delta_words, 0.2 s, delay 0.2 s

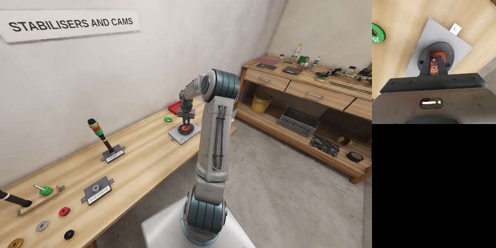R 3 591 637, 0 100 -1, 98 0 -21, 17. Base. Camera 644, 0 68 73, 100 0 0

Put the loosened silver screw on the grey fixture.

R up 4 near 1 tipaway 0 open 5 B500500500
